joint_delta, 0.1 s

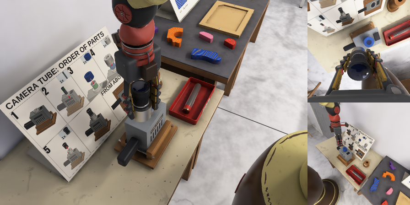R joints -9 8 22 111 1 40 -158, 498 75 245, -1 1 -100, -25 -97 -1, 54. Torso joints 267. Camera 213 402 756, 39 -53 -75, -80 -60 0

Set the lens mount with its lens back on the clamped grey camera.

R544518499479488502429490
